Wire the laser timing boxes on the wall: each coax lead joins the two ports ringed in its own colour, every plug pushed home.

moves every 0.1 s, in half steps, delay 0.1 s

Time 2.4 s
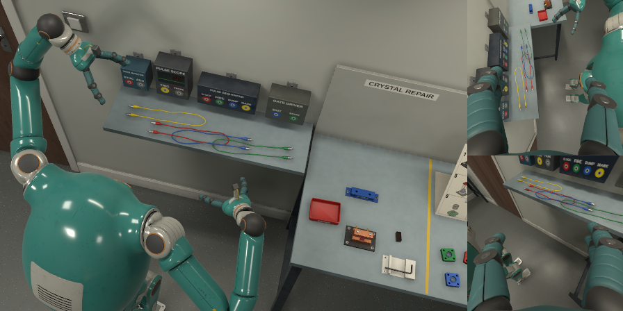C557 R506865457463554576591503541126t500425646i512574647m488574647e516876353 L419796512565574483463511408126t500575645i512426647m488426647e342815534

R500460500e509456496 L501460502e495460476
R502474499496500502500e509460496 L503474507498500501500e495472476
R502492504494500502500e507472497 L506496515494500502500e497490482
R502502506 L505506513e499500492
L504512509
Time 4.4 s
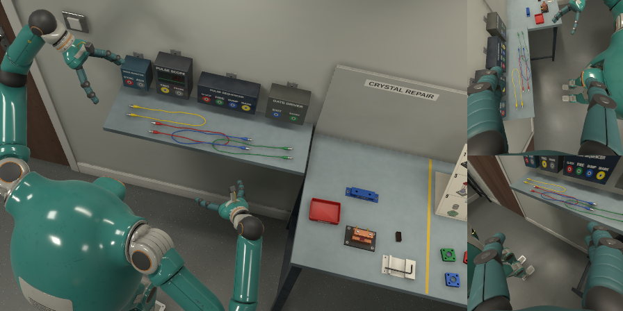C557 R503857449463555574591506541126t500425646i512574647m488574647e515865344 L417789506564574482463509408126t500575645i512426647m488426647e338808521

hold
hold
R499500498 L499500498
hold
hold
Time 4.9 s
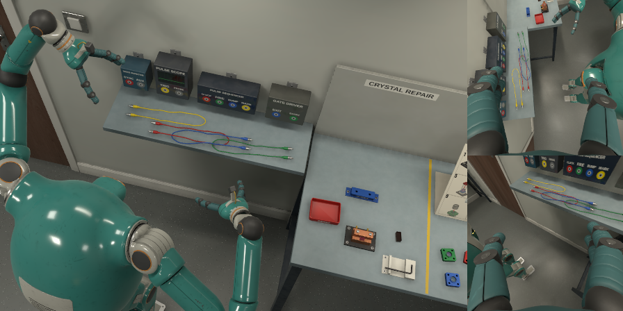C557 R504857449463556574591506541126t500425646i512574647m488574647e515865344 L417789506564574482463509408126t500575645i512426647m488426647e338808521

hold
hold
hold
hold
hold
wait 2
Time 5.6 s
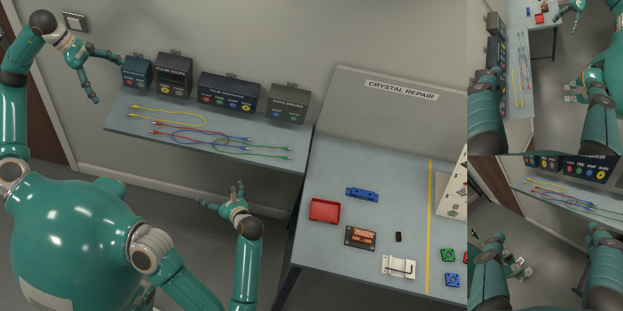C557 R504858450463556574591506541126t500425646i512574647m488574647e515865344 L417789507564574482463509408126t500575645i512426647m488426647e338808521

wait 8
R491502510502490495500t500503500i500497500m500497500 L499500498t500497500i500504500m500504500
R482506518505480487500t500512500i500489500m500489500 L500500496t500488500i500512500m500512500e490494496
R474508526506474483500i500488500m500488500 Lt500488500i500512500m500512500
R470508527507470480500t500510499i500489499m500489499 Lt500490500i500511500m500511500
R470510527509470479500t500507499i500490499m500490499 Lt500493500i500511500m500511500
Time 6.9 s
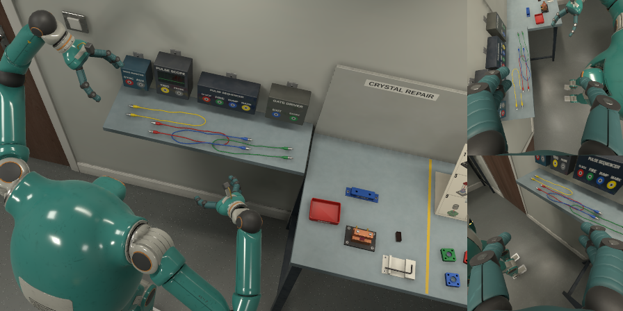C557 R499859454457557570584495555109t500436646i512562647m488562647e518864348 L417789506565574482463509408109t500564646i512438647m488438647e336807520

R471510529509470479500t500506500i500489500m500489500 Lt500494500i500511500m500511500
R470510527508470477500t500506500i500488500m500488500 Lt500494500i500511500m500511500
R472508527508470477500t500506500i500487498m500487498 Lt500494499i500511498m500511498
R473508524509468479500t500508500i500488494m500488494 Lt500493499i500511494m500511494
R473508524509468479500t500508500i500487487m500487487 Lt500492500i500512489m500512489
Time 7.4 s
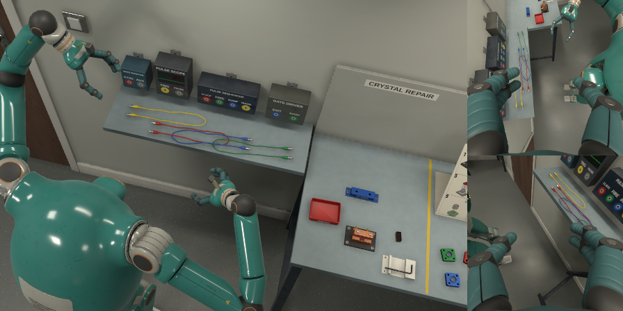C557 R491861461450561561562475575082t500446645i512545645m488545645e526861358 L417789506564574482463509408083t500554646i512454646m488454646e337808520

R475508523508470477500t500509499i500488486m500488486 Lt500491499i500513486m500513486
R475508523508470477500t500509495i500489490m500489490 Lt500491495i500511489m500511489
R476508521508470477500t500509492i500490496m500490496 Lt500491492i500510494m500510494
R478508520508472477500t500510488i500490499m500490499 Lt500491488i500509498m500509498
R480508519508472477500t500512488i500495499m500495499 Lt500488489i500505500m500505500
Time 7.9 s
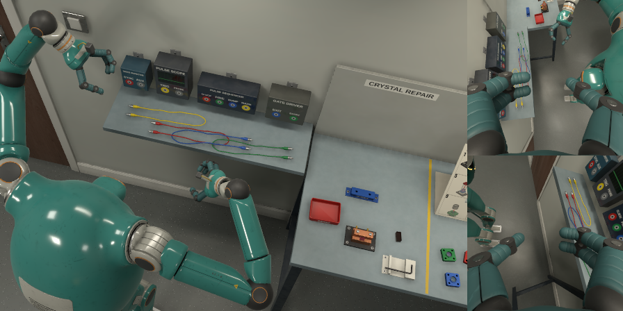C557 R484864467447568551531459586049t500460640i512526631m488526631e532854369 L417789506564574482463509408050t500540640i512473631m488473631e337807520

R481508516508470477500t500510492i500495500m500495500 Lt500490492i500505500m500505500
R483508516508470477500t500507496i500496500m500496500 Lt500492496i500505500m500505500
R485508515508472477500t500506499 Lt500494499
R488508513507472475500t500505500 Lt500495500
R489508511507472475500 Li500500499m500500499
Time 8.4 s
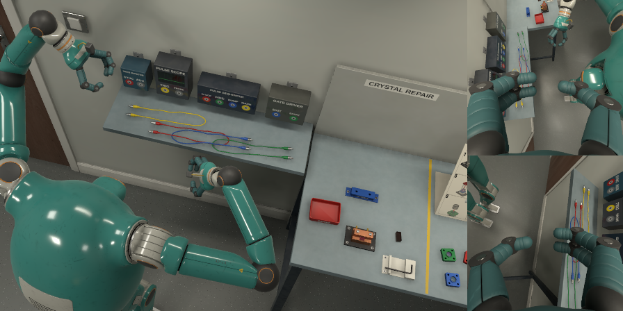C557 R479866471450575542497450586029t500474629i512519631m488519631e536847380 L417789506564574482463509408029t500526630i512480631m488480631e337807520

R491508510507472475500t500506498i500497498m500497498 Lt500493497i500503498m500503498
R494506511507472475500t500503500i500501500m500501500 Lt500497500i500501500m500501500
R497506510507472475500t500503499i500497499m500497499 Lt500496498i500503499m500503499
R499506509505472476500t500507497i500494498m500494498 Lt500492496i500508497m500508497
R501506508505472474500t500501501i500501501m500501501 Lt500499501i500499501m500499501
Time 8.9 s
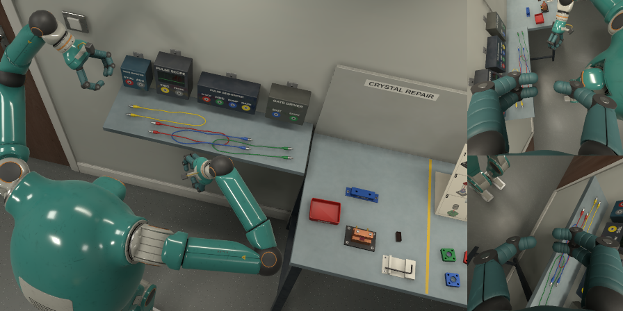C557 R478869473458584535463449577021t500479629i512517630m488517630e538844391 L417789506564574482463509408020t500520628i512483629m488483629e337807520

R506504509505472474500i500503501m500503501
R507504508505472474500
R511504506505472474500 Lt500502501
R514502503504472472500
R517500504504472472500
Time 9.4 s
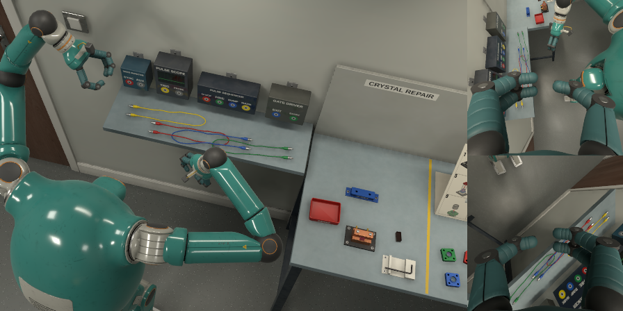C557 R480870475470591529432458561022t500480630i512519630m488519630e539843400 L417789506564574482463509408021t500520630i512482630m488482630e337807520

R519500503502472473500
R523500504502474473500
R527496502502474473500
R529496501501474471500
R530494501499474472500
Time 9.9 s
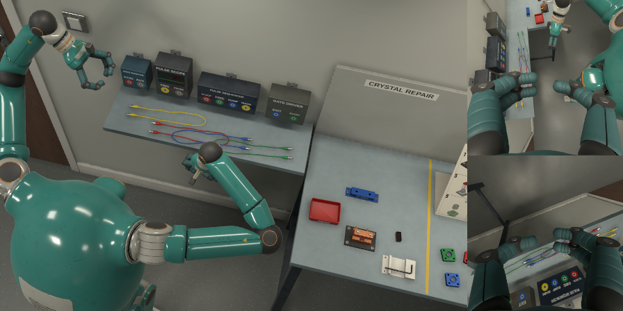C557 R487870476487596526411477540022t500480630i512519630m488519630e538840406 L417789506564574482463509408021t500520629i512482631m488482631e337808520

R530494501499474472500
R532494500499474472500
R532494498500474474500
R530494499499478477500
R525494498499482481500
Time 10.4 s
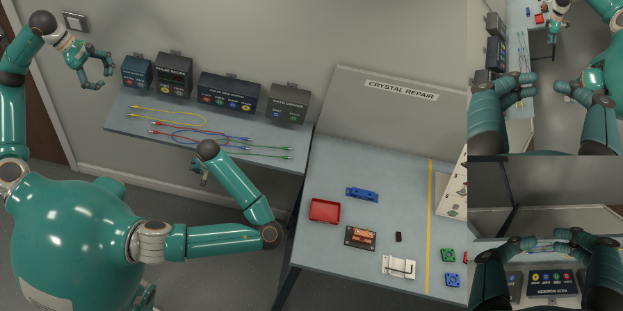C557 R496868476505597525401501516022t500480630i512519630m488519630e538836407 L417789506564574482463509408021t500520629i512482631m488482631e337808520

R514496498500490489500
hold
hold
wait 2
L500498496497500499500
L501498491492500497500
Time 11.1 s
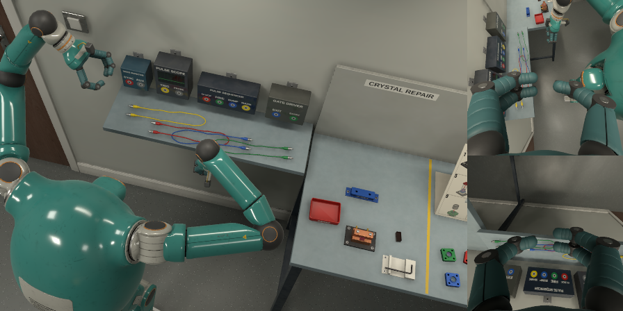C557 R499868476510596525401508510022t500480630i512519630m488519630e538835407 L417789506565574482463509407021t500520629i512482631m488482631e337808520

L503496486489502494500e489504500
L505494481486502493500e485502500
L504490472481502490500e482504499
R500500500 L503486466474502489500e482508499
L504482462469502487500e477508496
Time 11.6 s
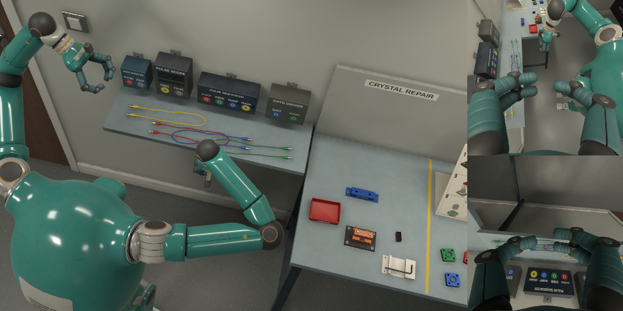C557 R499868476510596525401508510022t500480630i512519630m488519630e539835407 L418788501568568473462500407021t500520629i512482631m488482631e334809521

L503480460464502487500e475512497
L502472456458502487500e473512498
L500464457452502487500e470512495
L498460458445502488500e467516494
L494450459439500488500e462514492
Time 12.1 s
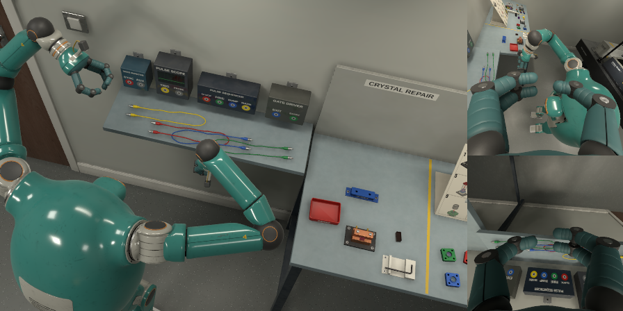C557 R498868476510596525401508510022t500480630i512519630m488519630e539835407 L419780490574545451460472413022t500520629i512481631m488481631e327811520

L492450471432498491500e462518492
L492442481427496491500e461516490
L491436493422494493500e460512486
L494438511417492497500e459514484
L494440528411492500500e458512482
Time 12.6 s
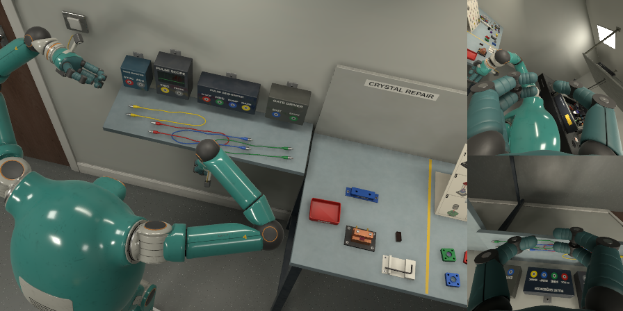C557 R499868476510596525401508510022t500480630i512519630m488519630e539835407 L417764483579502438458428444022t500520629i512481631m488481631e316815517

L496448549408490501500e458512481
L502464573403486505500e459512480
L503476587401484506500e458508476
L503500602400482509500e460508475
L503528618397478512500e461504473
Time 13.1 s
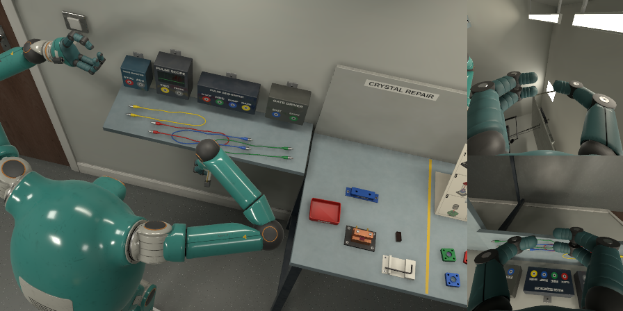C557 R499867476510596525401508510022t500480630i512519630m488519630e538835407 L417751502586457471463410524022t500520629i512481631m488481631e305817511

L501552623398476514500
L495580621398472516500
L489608615399468517500e466498471
L477632602402466519500e466502471
L466652587405464521500e471498471
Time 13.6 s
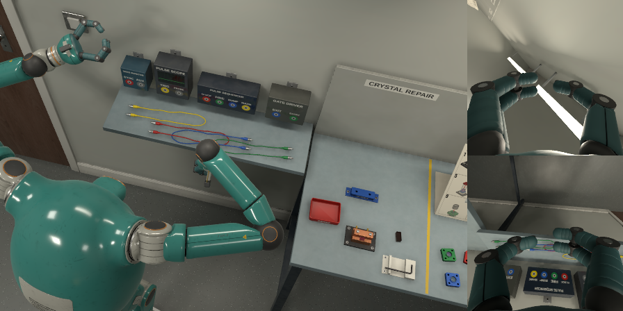C557 R499868476510596525401508510022t500480630i512519630m488519630e539835407 L415772535590471532458459581022t500520629i512481631m488481631e295818503

L456662566408462524500
L444670542413460525500
L433668521418460527500
L426664500423460529500
L421654481429462531500e485494478
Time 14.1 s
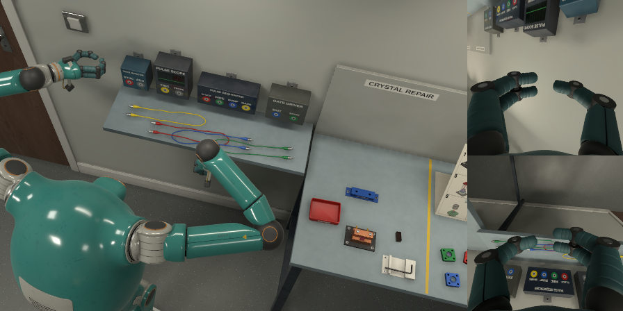C557 R499868476510596525401508510022t500480630i512519630m488519630e539835407 L400818548572531562432514572022t500520629i512481631m488481631e287815495

L417640465435464531500e485498480
L416624452441466531500
L417606445447468530500
L422586441454470530500
L429570443459474527500
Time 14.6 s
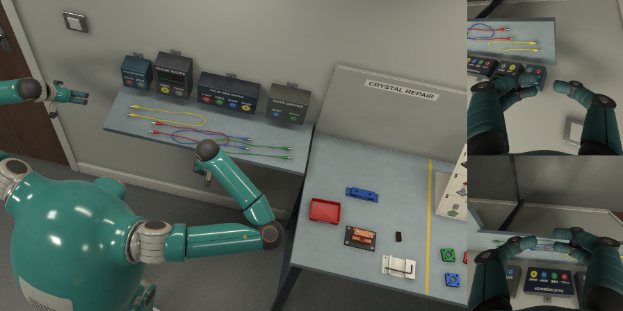C557 R498868476510596525401508510022t500480630i512519630m488519630e539835407 L379851538542575551411524538022t500520629i512481631m488481631e283813488

L437556446467478524500
L445544451472482520500
L457532457476486516500
L467522468482490514500
L478512479489494511500
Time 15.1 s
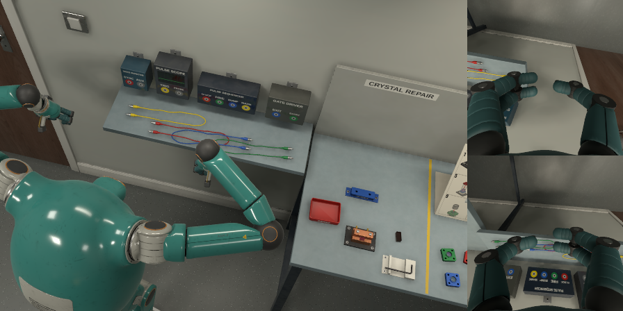C557 R498868476510596525401508510022t500480630i512519630m488519630e539835407 L363866524516594531402512514022t500520629i512481631m488481631e281811484

L489506489493496505500
L496502495
hold
hold
hold
B501498501
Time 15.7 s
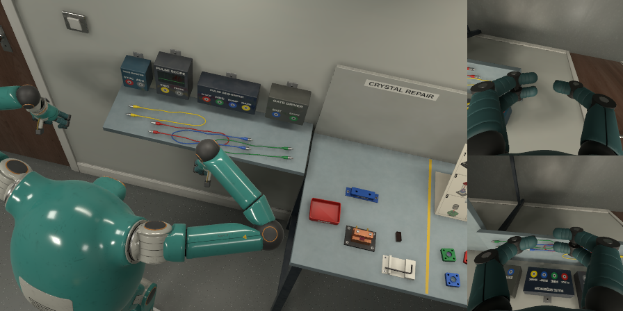C557 R499868476510596525401508510022t500480630i512519630m488519630e539835407 L359868520511596525401509510022t500520629i512481631m488481631e281810483

B505494503
B509489505
R505502502500500500500 B513483508
B516478510
B520474512
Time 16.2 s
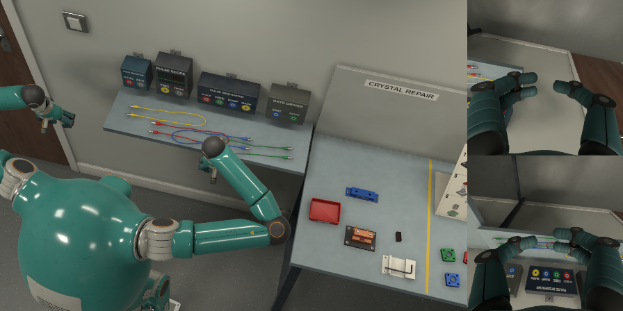C557 R504867479510596525401508509022t500480630i512519630m488519630e544835410 L364868521511596526401509508022t500520629i512481631m488481631e286810483

B522471514
B525468516
B527466517
B528465517
B528464517
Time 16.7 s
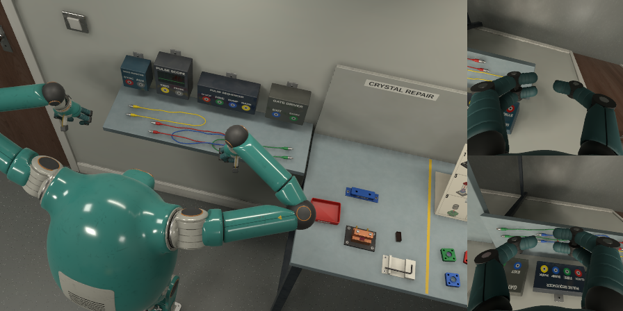C557 R521868491509596526400508503022t500480630i512519630m488519630e564835424 L379868525509596526400509503022t500520629i512481631m488481631e302810482

B527464517
B527465517
B526467516
B523469515
B521473513
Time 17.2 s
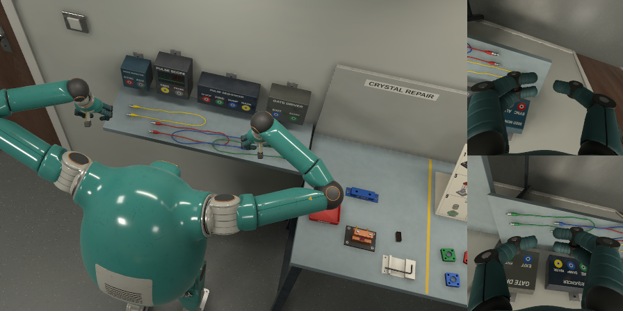C557 R539868505507596526400508497022t500480630i512519630m488519630e586835441 L395868530507596527400508496022t500520629i512481631m488481631e321810483

B518477511
B514481509
B510486507
B507491505
hold
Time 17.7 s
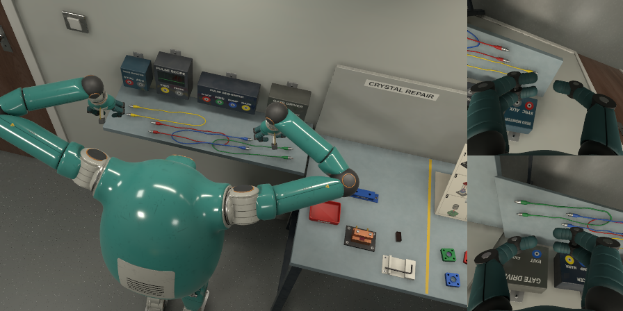C557 R548868514506596527401508493022t500480630i512519630m488519630e599835452 L404868534506596527401508493022t500520629i512481631m488481631e332810484

hold
hold
hold
hold
hold
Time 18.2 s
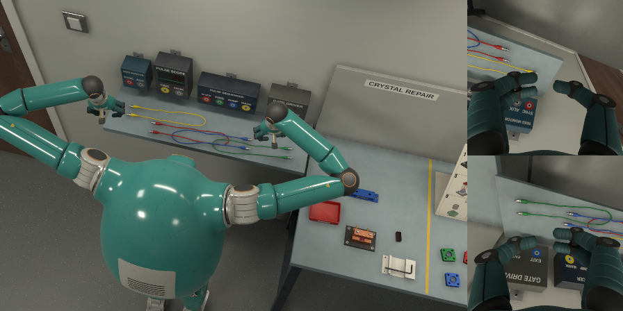C557 R548868514506596527401508493022t500480630i512519630m488519630e600835453 L404868534506596527401509493022t500520629i512481631m488481631e333810484

hold
hold
R489500504500494498500 L511502502500490498500
R479502509499488496500e493496524 L524504505497478497500
R470502515499482496500e490488529 L533506509497470495500
R466502515499480494500e487494535 L535504511497466495500
